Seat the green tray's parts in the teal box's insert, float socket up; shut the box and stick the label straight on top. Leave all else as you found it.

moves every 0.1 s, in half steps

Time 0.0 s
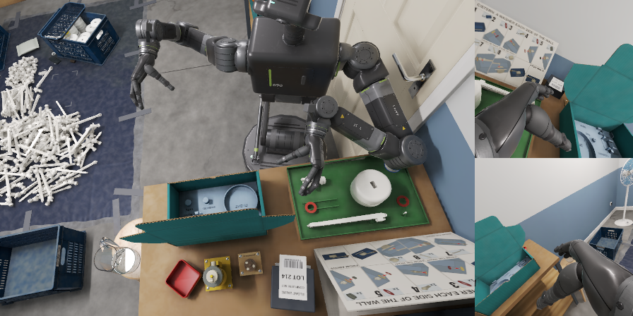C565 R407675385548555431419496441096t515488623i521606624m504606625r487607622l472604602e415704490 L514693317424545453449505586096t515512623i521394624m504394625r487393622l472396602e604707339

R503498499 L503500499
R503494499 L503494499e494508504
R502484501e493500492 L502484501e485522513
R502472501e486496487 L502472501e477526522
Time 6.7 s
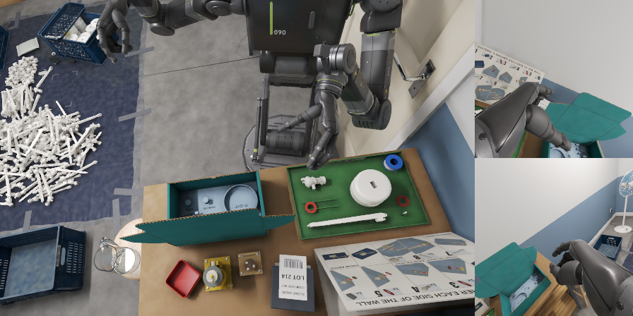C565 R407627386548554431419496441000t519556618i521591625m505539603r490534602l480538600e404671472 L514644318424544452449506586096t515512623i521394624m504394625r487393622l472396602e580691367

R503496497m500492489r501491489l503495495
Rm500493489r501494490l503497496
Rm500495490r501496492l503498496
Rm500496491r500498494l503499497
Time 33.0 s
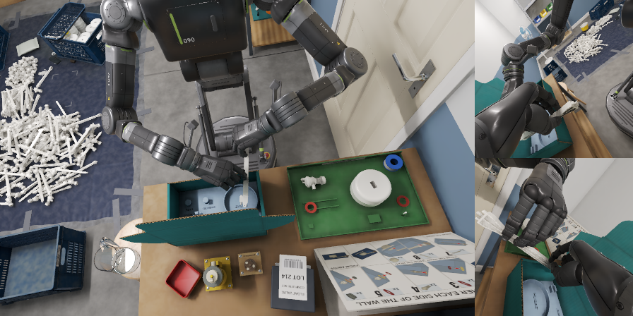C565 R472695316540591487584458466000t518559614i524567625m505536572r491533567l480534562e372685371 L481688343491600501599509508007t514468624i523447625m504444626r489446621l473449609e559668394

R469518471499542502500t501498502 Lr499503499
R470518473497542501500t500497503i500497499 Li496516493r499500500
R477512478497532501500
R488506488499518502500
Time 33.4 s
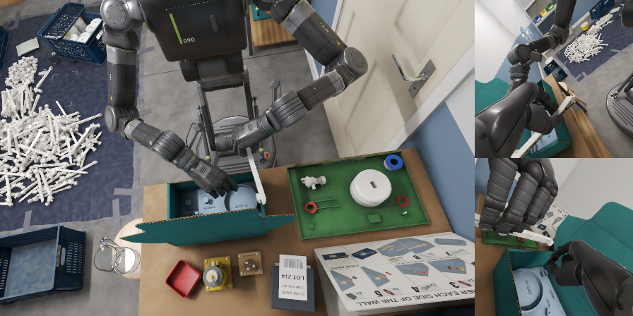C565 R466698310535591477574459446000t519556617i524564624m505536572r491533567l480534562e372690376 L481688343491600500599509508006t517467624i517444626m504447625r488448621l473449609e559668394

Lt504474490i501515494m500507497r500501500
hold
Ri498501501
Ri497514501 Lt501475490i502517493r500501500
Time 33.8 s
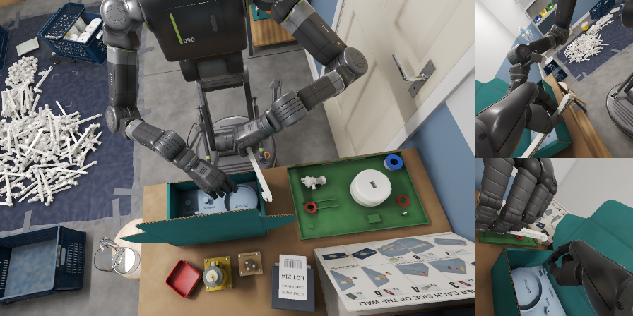C565 R466698310534591477573459445000t518556617i523566625m505536572r491533567l480534562e372690376 L481688343491600500599509508006t518466624i518443626m504447625r488448621l473449609e559668394

Ri497516502
Ri498515501
Ri500515500 Lt500475490i500519492m501507496r500501500
hold
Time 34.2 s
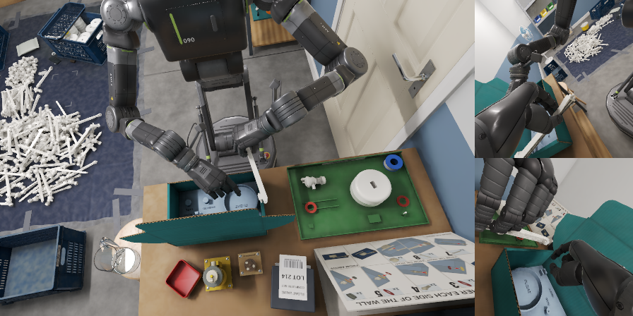C565 R466698310534591477573459445000t519555617i521586626m505536572r491533567l480534562e372690376 L481688343491600500599509508006t517466624i519443626m504446625r488449621l473449609e559668394

Rt500501500
Ri500503499 Lt500476490i501518492r500501500
hold
hold
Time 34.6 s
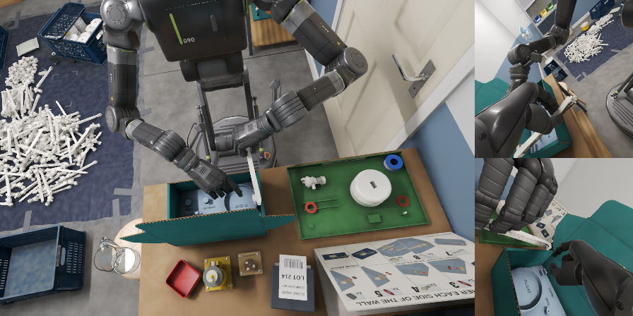C565 R466698310534591477573459445000t519555618i521591625m505536572r491533567l480534562e372690376 L481688343491600500599509508007t516467624i522445626m504445626r488450621l473449609e559668394

hold
Lt500475490i498517493r501502499
hold
hold
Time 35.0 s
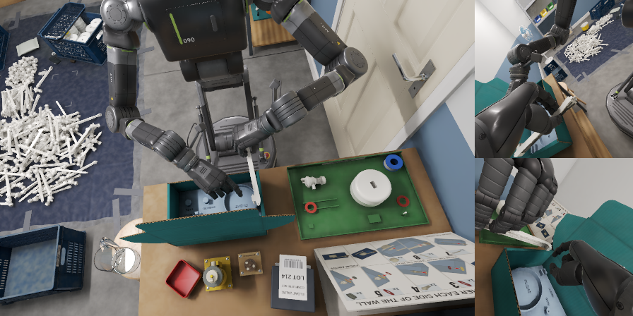C565 R466698310534591477573459445000t519555618i521591625m505536572r491533567l480534562e372690376 L481688343491600500599509508007t516467624i521445626m504445626r488450621l473449609e559668394

hold
R500472509499488497500 L498498504496506500500
R500446513499474497500 L498498504494512499500
R501434516498468499500 L498496504492516498500
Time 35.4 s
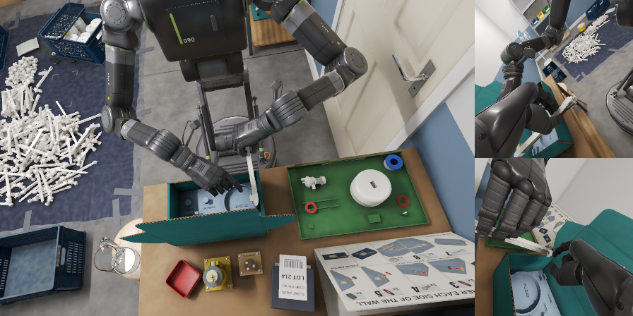C565 R467692311537591480578458454000t519555618i521591625m505536572r491533567l480534562e370687374 L481688343491600498600509503007t516467624i521445626m504445626r488450621l473449609e559668394

R505440518498466499500 L498496504492518498500
R512450523499466497500 L498496504491518500500
R520458524499466497500 L500498504491518500500
R527468528499466497500 L500498504489516499500
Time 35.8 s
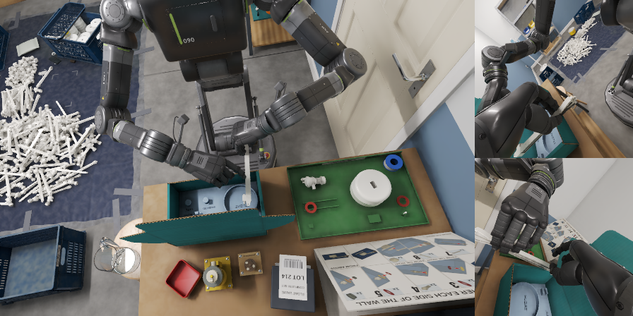C565 R470683316541590488586457474000t519555618i521591625m505536572r491533567l480534562e370680368 L481687343491599493599508490007t516467624i521445626m504445626r488450621l473449609e558668393

R532480526498470499500 L499498506490516498500
R532496521498476499500 L499496506492516498500
R529506518498482499500 L498496504492516498500
R517508510 L499496502496510500500
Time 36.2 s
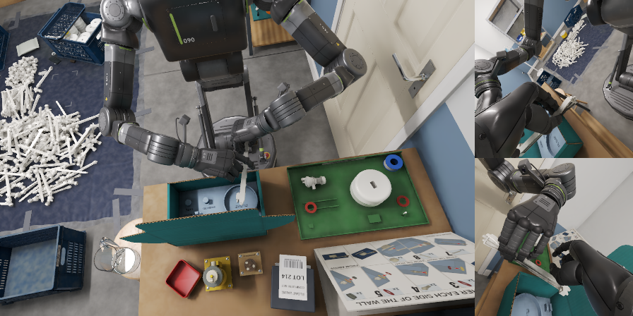C565 R476682320543590494589456488000t519555618i521591625m505536572r491533567l480534562e375679365 L481687344491599488597507479007t516467624i521445626m504445626r488450621l473449609e558668393

hold
hold
hold
R486510507506514496500
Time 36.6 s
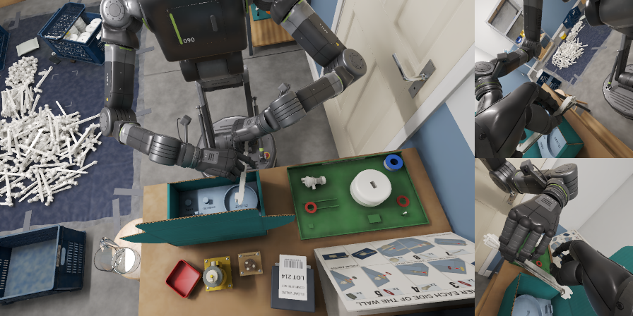C565 R477683320543590494589456488000t519555618i521591625m505536572r491533567l480534562e376679365 L481687344490599488597507478007t516467624i521445626m504445626r488450621l473449609e558668393

R476522509510526492500
R475530511510528492500 L498498504498500499500
R481528509506522492500 L497498503
R490530507504514495500
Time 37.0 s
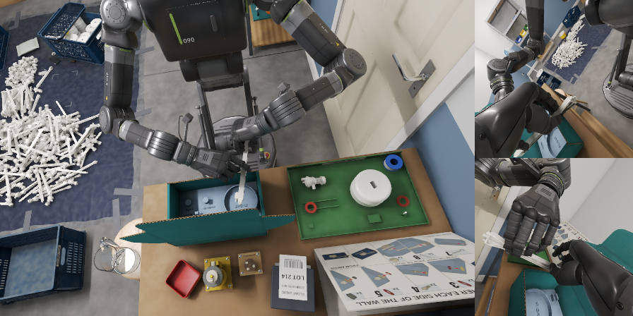C565 R473689322547588492583452470000t519555618i521591625m505536572r491533567l480534562e370685372 L480687344491599488597507478007t516467624i521445626m504445626r488450621l473449609e558668393

R497530503
R501520503
hold
hold
hold
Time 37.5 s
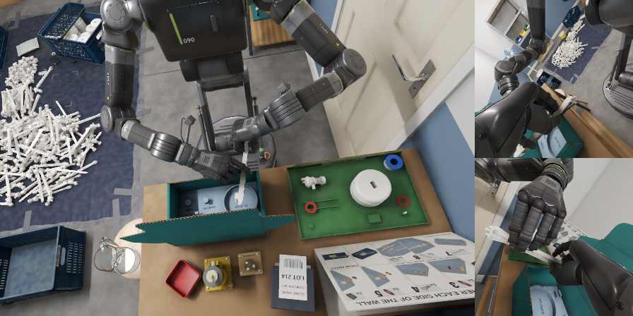C565 R473692322547588492582453468000t519555618i521591625m505536572r491533567l480534562e370687374 L481687344491599488597507478007t516467624i521445626m504445626r488450621l473449609e558668393

Ri500486500
Ri501487501
Ri501488501
Ri501490501
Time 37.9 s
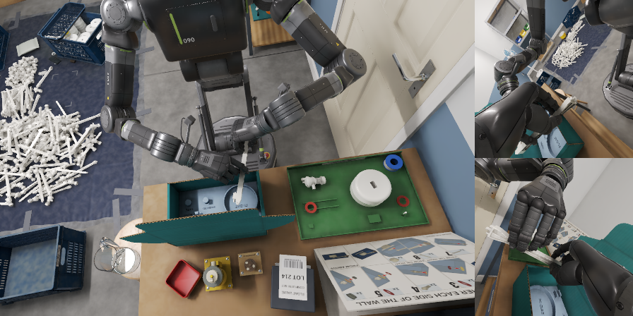C565 R473692322547588492582453468000t519555618i522581626m505536572r491533567l480534562e370687374 L481687344491599488597507478007t515467624i521445626m504445626r488449621l473449609e558668393

Rt499503498i501489500
Rt499505497i500489500
Rt499507495
Rt500509494
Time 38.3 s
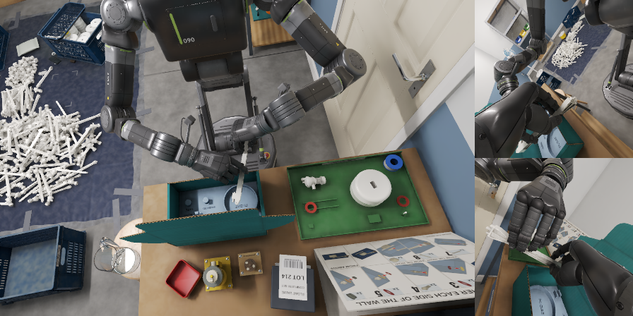C565 R473692322547588492582453468000t518555617i522578627m505536572r491533567l480534562e370687374 L481687344491599488597507478007t515467624i521445626m504445626r488449621l473449609e558668393

Rt500511493
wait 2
Lt500487496i499509497m500504498r500501499
Lt499500500i500501500m500501500r500499500
L499496502t500501500i500499500m500499500l500499500
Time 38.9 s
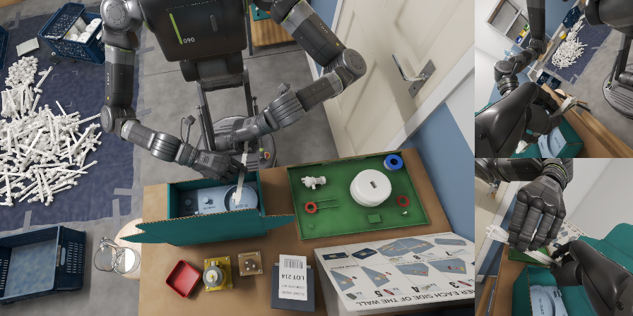C565 R473692322547588492582453468000t518556617i522578627m505536572r491533567l480534562e370687374 L481687344490599488597507478009t515469625i521444626m504444626r488449621l473449609e558668393

Lt500501500i500498500m500498500r500498500l500498500
Lt500501499i500498499m500498499r500497500l500497500
L499498502t500502500i500497500m500497500r500496500l500496500
Lt500507500i500489500m500491500r500488500l500489500
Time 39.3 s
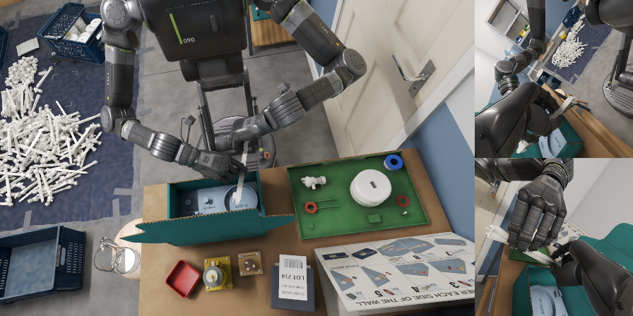C565 R473692322547588492582453468000t518556616i523578627m505536572r491533567l480534562e370687374 L481687344490599488597507478014t515470624i521441626m504441626r488445621l473446609e558668393

Lt500511500i500486500m500486500r500483501l499484501
Lt500507500i500489499
Lt500503500r499491500l500490500
Li500499500m500498500l501493500
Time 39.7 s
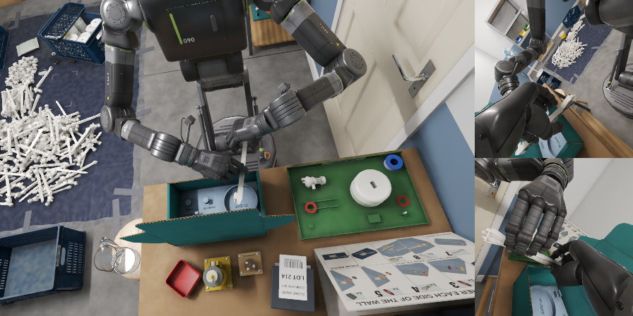C565 R473692322547588492582453468000t518556616i523578627m505536572r491533567l480534562e370687374 L481687344491599488597507478035t515478624i521428625m504428626r488429622l472430609e558668393

Lt500499500
hold
L499496502
L501482503
L507456503
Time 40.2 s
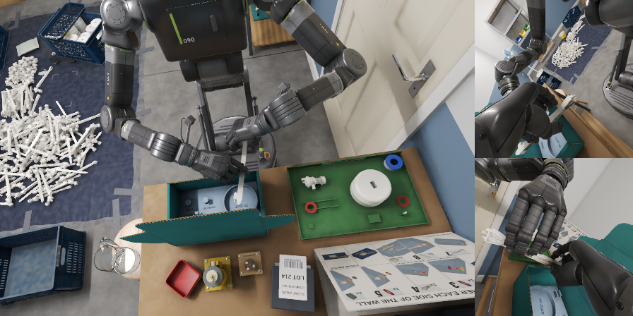C565 R473692322547588492582453468000t518556616i523578627m505536572r491533567l480534562e370687374 L481686344491599488597507478034t515478624i521428626m504428626r487428621l473426610e558667392

L517442501501496503500
L524450500505488504500
R490498498497508501500 L532464497507478508500
R475500488497522501500 L542478495510472511500
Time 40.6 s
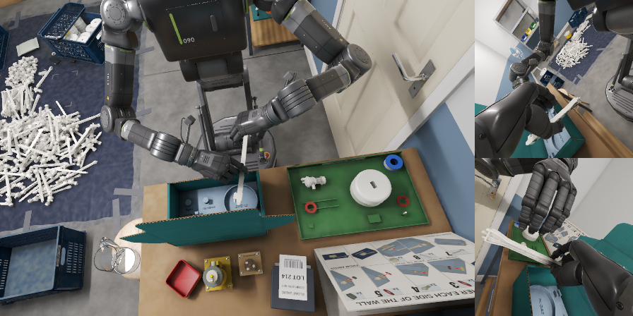C565 R472692321547588491582453467000t518556616i523578627m505536572r491533567l480534562e369687374 L485676343488599489598510486034t515478624i521428626m504428626r487428621l473426610e561663393

R460500482497534503500 L547486493511466514500
R456500480497538503500 L547490493510464516500
R458500481495538502500 L545490494511466514500
R457502478496538500500 L545490494511466514500
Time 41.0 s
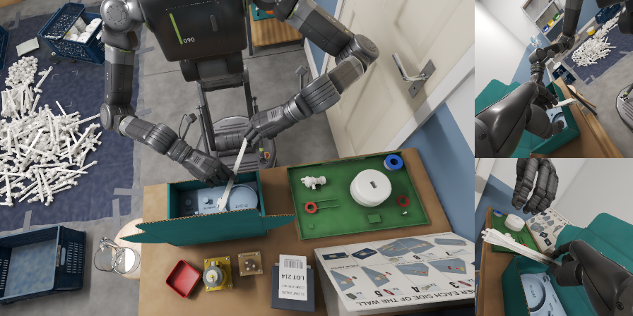C565 R464693317542588477572453449000t518556616i523578627m505536572r491533567l480534562e366691380 L495674342480598493597520510034t515478624i521429626m504428626r487428621l473426610e567663402

R460502477496538500500 L545490492511464514500
R464502477497538503500 L544492491511464514500
R468504479497538503500 L541492488511466514500
R472506479497538501500 L536494484511466514500
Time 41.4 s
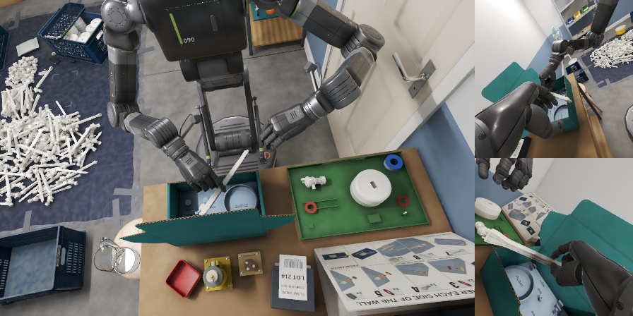C565 R456694311533588465557452433000t518556616i523578627m505536572r491533567l480534562e369696386 L503673340472596496589528536034t515478624i521429626m504428626r487428621l473426610e572662411

R478508477497538501500 L530498478511464514500
R483510475499538502500 L523502473511464514500
R487514474499540502500 L519502467509464513500
R489514475500540500500e553518513 L515506463509466513500e503498508
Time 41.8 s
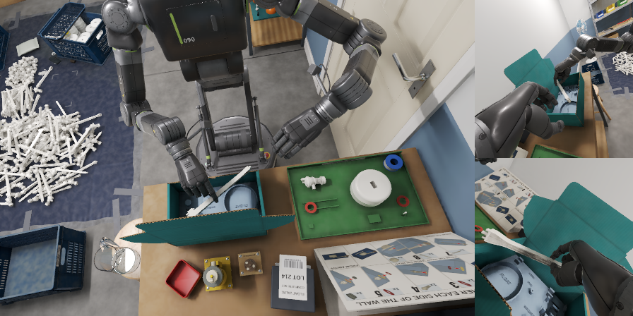C565 R452696306522588457537452421000t518556616i523578627m505536572r491533567l480534562e378702390 L509673334464593495574532559034t515478624i521429626m504428626r487428621l473426610e574662415

R489514475500538500500e542508504 L512508459511466514500e501500503
R487512474499538502500e533500491 L508508458510466516500
R490512473499538502500e529494485 L507508457510464516500
R490514473500538500500e529492480 L508510458511464514500
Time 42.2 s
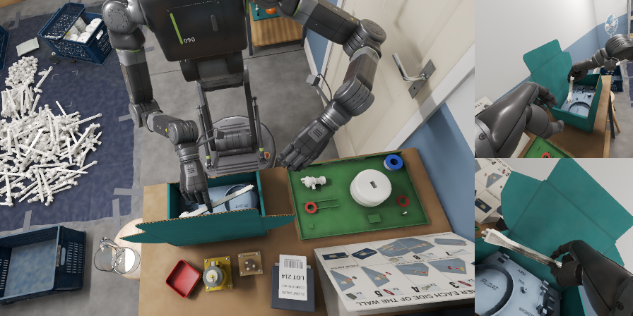C565 R450699300510588453515452414000t518556616i523578627m505536572r491533567l480534562e385702389 L511675325455589493554534577034t515478624i521429626m504428626r487428621l473426610e574663415

R490512473500538500500e529488476 L510508458511464514500
R489512475500538500500e528484473 L509508460509466513500
R491508481497530501500e522486475 L508508459509466513500
R495504491499516502500e512492488 L508508459511464514500
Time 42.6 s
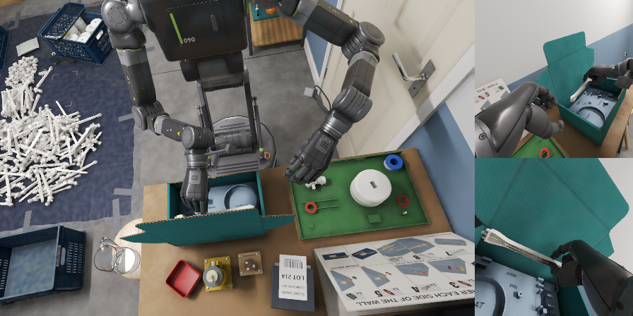C565 R448702295498588452493452413000t518556616i523578627m505536572r491533567l480534562e390700384 L513677316449585488531531590034t515478624i521429626m504428626r487428621l473426610e573664414

R496500498500506500500 L508508459511464514500
L509504460509464513500
L507508461509466513500
L508508459511466514500
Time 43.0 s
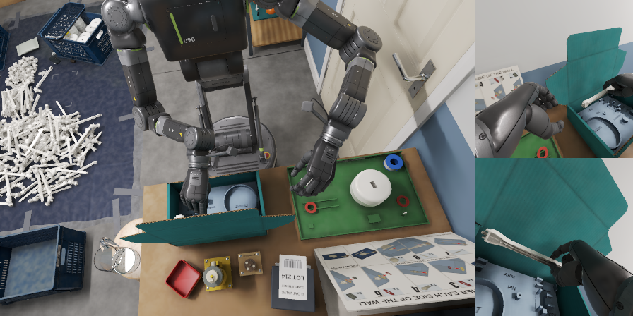C565 R448702294497588452491452413000t518556616i523578627m505536572r491533567l480534562e391699384 L515679307445581481505525597034t515478624i521429626m504428626r487428621l473426610e571665411

L506506468508472510500
L503502484504484506500
hold
hold
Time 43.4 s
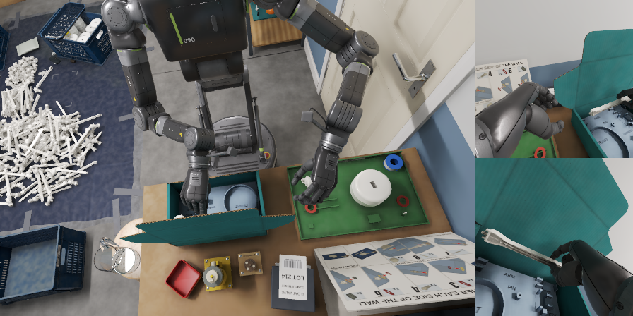C565 R448702294497588452491452413000t518556616i523578627m505536572r491533567l480534562e391699384 L516680303443579477491521597034t515478624i521429626m504428626r487428621l473426610e569667409

hold
hold
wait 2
L495498502
hold
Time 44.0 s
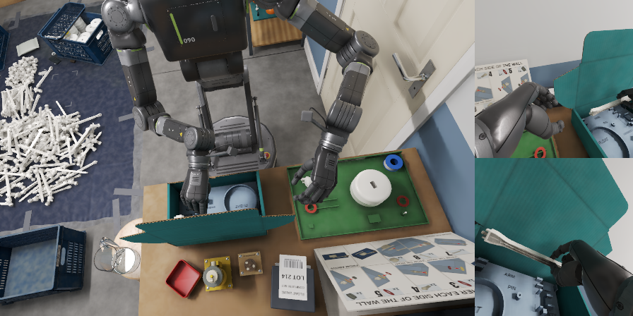C565 R448702294497588452491452413000t518556616i523578627m505536572r491533567l480534562e391699384 L516680303443579477491522597034t515478624i521429626m504428626r487428621l473426610e569667409

hold
hold
R500520487504500500500e489488482
R499542473510500498500e490480473
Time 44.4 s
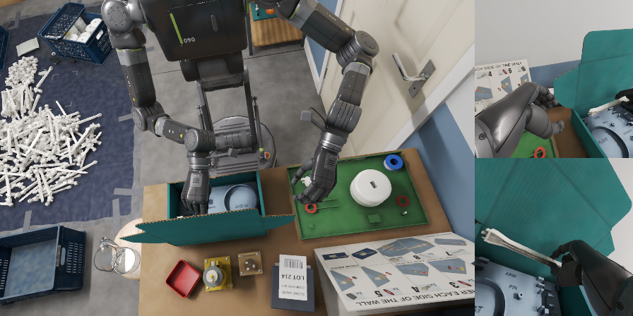C565 R448705293497588453491453412000t518556616i523578627m505536572r491533567l480534562e391699383 L516680303443579477491522597034t515478624i521429626m504428626r487428621l473426610e569667409

R498554466512500499500e497484479
R499552473510500498500
R499550484
R500546491
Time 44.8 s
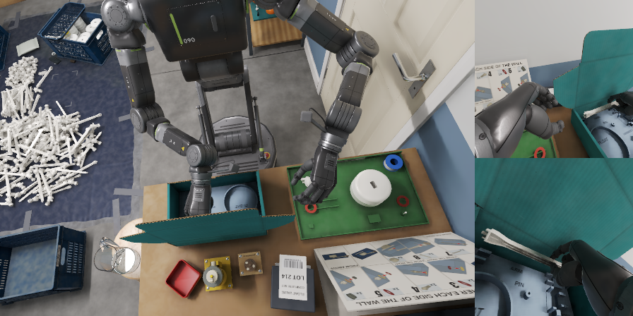C565 R448716288497591459490459409000t518556616i523578627m505536572r491533567l480534562e391697380 L516680303443579477491521597034t515478624i521429626m504428626r487428621l473426610e569667409

R500546496 L498496504
R500542496
R498528499
hold
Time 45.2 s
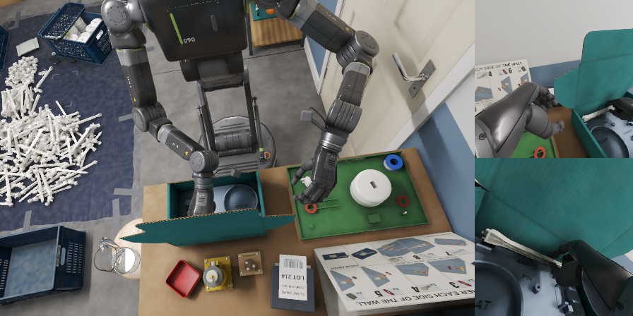C565 R448724287497591458490458410000t518556616i523578627m505536572r491533567l480534562e392698382 L516680303443579477491521597034t515478624i521429626m504428626r487428621l473426610e569667409

hold
hold
R497500501
R496504500
R496506500
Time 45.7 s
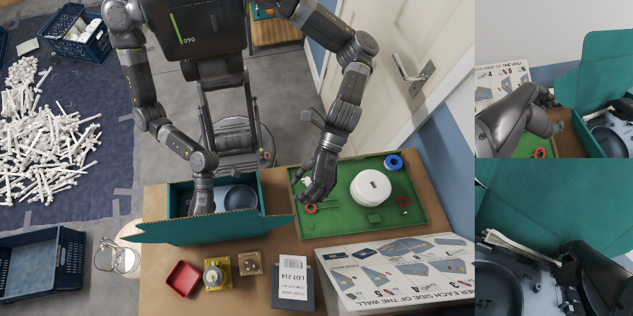C565 R448724287498591458491458410000t518556616i523578627m505536572r491533567l480534562e392698382 L516680303443579477491521597034t515478624i521429626m504428626r487428621l473426610e569667409

R496508500501500498500
R497508501
R497508501
R499506502
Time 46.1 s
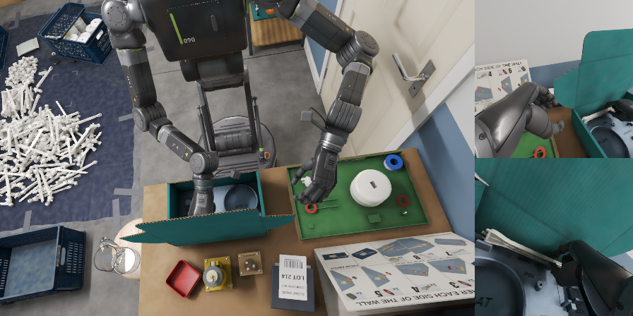C565 R448726287498591459490459409000t518556616i523578627m505536572r491533567l480534562e392698382 L516680303443579477491521597034t515478624i521429626m504428626r487428621l473426610e569667409

R499508502
R497508501
R497508501
R497504501
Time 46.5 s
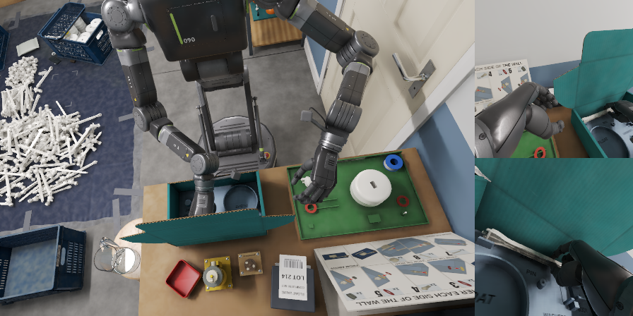C565 R448728287498591459490459409000t518556616i523578627m505536572r491533567l480534562e392699383 L516680303443579477491522597034t515478624i521429626m504428626r487428621l473426610e569667409

R497504501t502500501
Rt502500502
Rt503502501
R497498501500500500500t503504500
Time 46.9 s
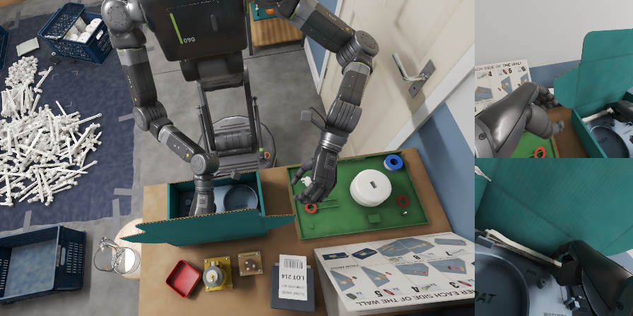C565 R448728287498591458490458410000t518554619i523577627m505536572r491533567l480534562e392699383 L516680303443579477491522597034t515478624i521429626m504428626r487428621l473426610e569667409

hold
Rt503505498
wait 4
Lt500504501i500494500m500498500
Lt499521501i501475498m500485500r500492501l499498500
Lt499541495i500458491m499467496r500474499l499487499
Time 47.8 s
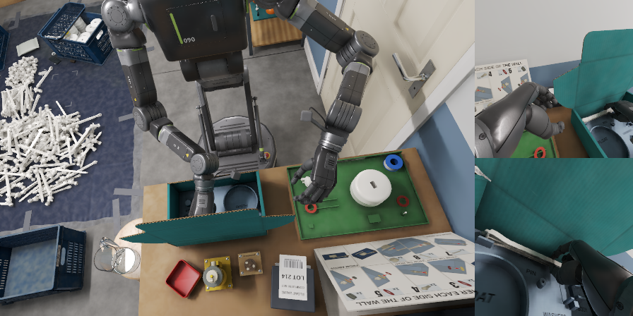C565 R448728287498591458490458410000t519555619i523577627m505536572r491533567l480534562e392699383 L516680303443579477491522597045t515483625i521421626m504425626r487427621l473426610e569667409

Lt498549485i500453484m500452487r500460494l497465489
Lt499538483m500458484r501454485l495460482
Lt500522485i500481488r501468486l497467480
Lt502509492m500488492l500481483
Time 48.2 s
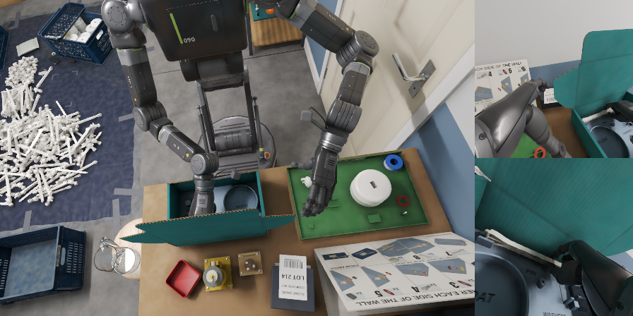C565 R448728287498591458490458410000t519555619i523577627m505536572r491533567l480534562e392699383 L516680303443579477491522597096t514533610i521374610m504374611r488378610l468385594e569667409

Li500496497r500492494l501490490
Rt497493503i500499500
Rt495480506i500499500 Lt500500499
Rt492471507i500499500 Ll500499498
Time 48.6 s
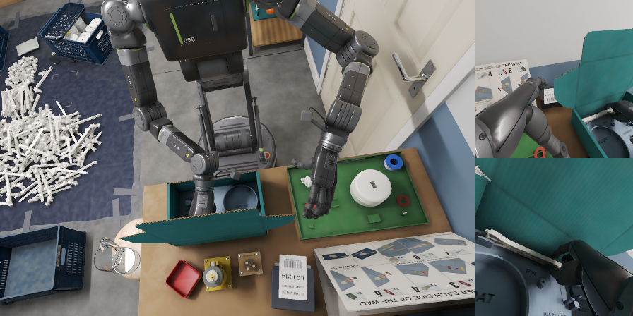C565 R448728287498591458490458410000t517548622i523577627m505536572r491533567l480534562e392699383 L516680303443579477491521597096t516536607i521370607m504370608r488370605l469376584e569667409

R499498502t494478505 Lr500499500
Rt496480504i500501500
Rt498485503i500501500 Ll500500501
Rt501491503
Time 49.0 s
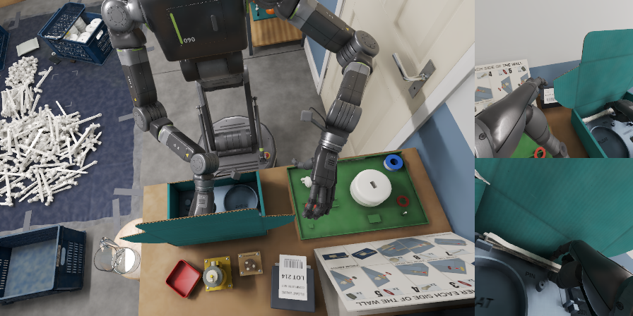C565 R448727286498591458490458410002t514539624i523577627m505536572r491533567l480534562e392698383 L516680303443579477491522597096t515536606i521370607m504370608r488369604l469375583e569667409

Rt503497502
Rt505503500 Ll500500499
Rt507507498 Ll500499499
Rt507507497
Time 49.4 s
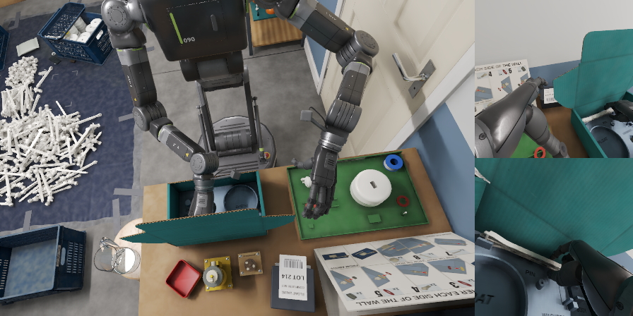C565 R448727287498591458490458410000t517544624i523578627m505536572r491533567l480534562e392699383 L516680303443579477491522597096t515536606i521370607m504370608r488369605l469375583e569667409

Ri500499500
Rt499500498
Rt495497500
Rt495496502
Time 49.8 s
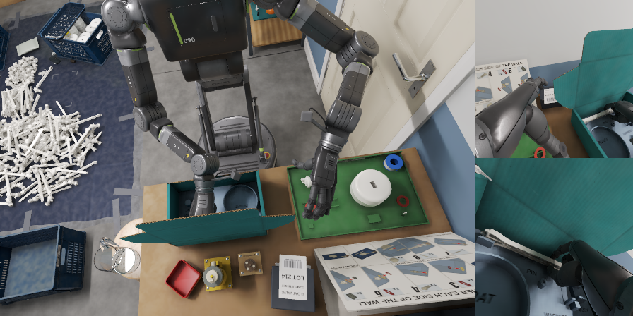C565 R448728286498591459490459410000t520547621i523577627m505536572r491533567l480534562e392699383 L516680303443579477491521597096t515536606i521370607m504370608r488369605l469375583e569667409

hold
Rt497496502
R497498503t496494502
Rt495492502
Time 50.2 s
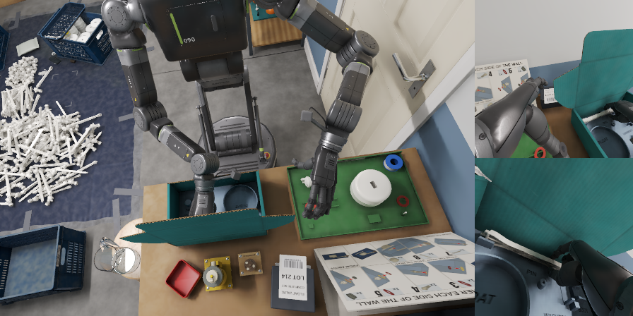C565 R448728287498591458490458410000t517546623i523577627m505536572r491533567l480534562e392699383 L516680303443579477491521597096t515536606i521370607m504370608r488369605l469375583e569667409

Rt495492502
Rt496492502
Rt498493502
R495500502t500494501 L513502506500500496500t500496505i500504504m500504504r500505504l501504505
R494494504t502496501 L551510514500500485500t500490509i500510509m500510509r500506505l502504505
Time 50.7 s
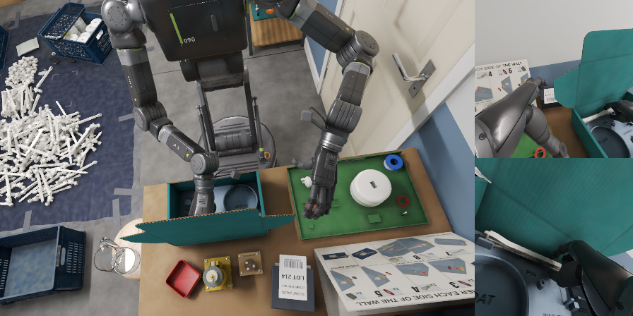C565 R448727287498591458490458410000t515543623i523577627m505536572r491533567l480534562e392699383 L517680303444579477491522597096t515536607i521371608m504370609r488370605l469375584e569667409

R494480508t503498500 L587518522503500475500t500495505i500502501m500501500r500506505l502504505
R498456510t504502500 L602522527503502470500t500501498i500502501m500501500r500501501l501501501
R497432512500500500500t501503500 L603522530503502469500t500499500i500503502m500503502r500505504l501504505
R494412517t499500500i499501499 L603522530503502469500t500499501i500504504m500504504
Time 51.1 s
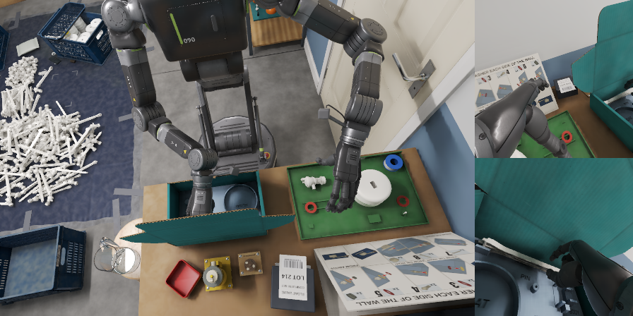C565 R447720288498591458490459410000t519543623i523577627m505536572r491533567l480534562e391698383 L537685308459589479496521598096t515532610i521376612m504375612r488375610l471380589e575661416

R486402520502498496500t497497501i499502499e483488484 L602522527503500469500i500504504m500504504
R475402517504494491500t497496501i498503499e462480476 L602524527503500469500t500498502m500502502
R454412510507490485500t498497501i499502499e445478477 L597526524503502470500t500497502
R434422500509484480500t499498500e427478486 L590530524502502472500t500495503i500505502m500502501
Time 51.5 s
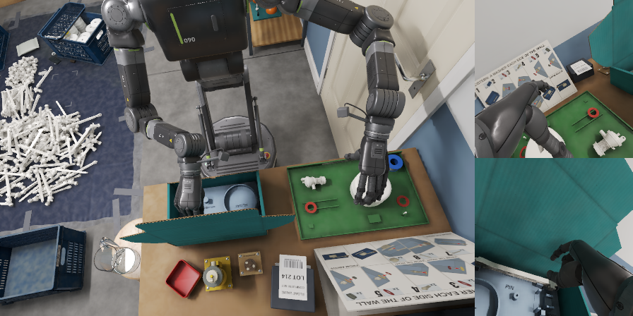C565 R443701291504592461491461408003t515540624i521580626m505536572r491533567l480534562e384695379 L558691313479596481501520598096t515528614i521380616m504379616r488379613l471383592e579656423

R418436497512480475500t500498500e414480496 L577538520503500475500t500501500i500501500m500501501
R407444492511478470500e405476505 L561548517501500478500t500501500
R400452494511478470500t500499500 L543558511502500481500t500501500
R395458494511478470500 L534562507500500485500t500499500
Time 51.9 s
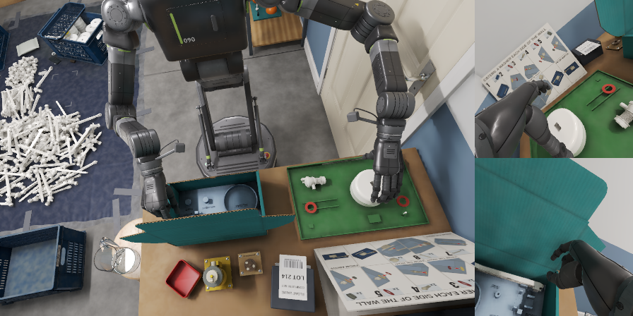C565 R426690291527592470498469405004t515538624i521580626m505536572r491533567l480534562e366691380 L572701316494598482505518598096t515527615i521381616m504380617r488379613l471383592e580656426

R388464495512478468500 L524558505501500487500
R386470494512478468500 L512532503
R387468492511478470500 L501508503
R387468492511478470500
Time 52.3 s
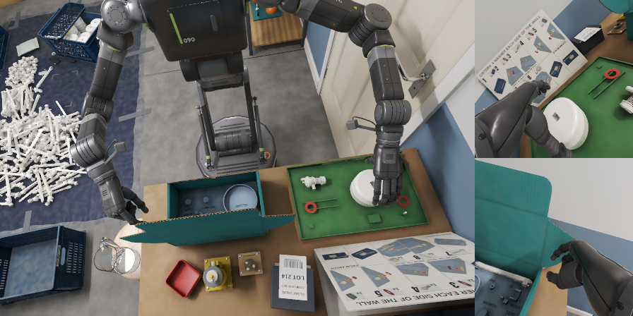C565 R405683290549586483508476403005t515538624i521580626m505536572r491533567l480534562e348683384 L576709316499599483506517598096t515526615i521381616m504380617r488379613l471383592e579658426

R403472495511480472500
R444482498
hold
hold
